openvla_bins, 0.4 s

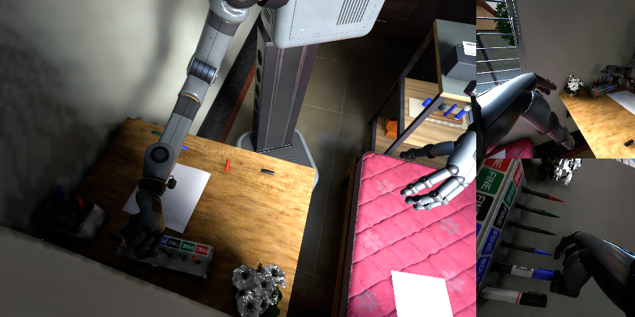R -249 209 580, -65 76 -4, 64 52 -57, 10, tips 13 29 106, 26 66 109, 6 44 75, -13 41 66. L 366 33 541, -62 34 71, 34 -70 63, 96, tips 17 13 122, 29 -106 123, 6 -107 125, -18 -107 121. Base. Camera 754, -1 -51 -86

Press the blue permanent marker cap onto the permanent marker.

128 132 134 128 128 128 33 131 127 129 128 128 128 128 128 128 128 128 128 128 128 128 128 128 128 255 128 128 128 128 128 128 128 128 128 128 128 128 128 128 128
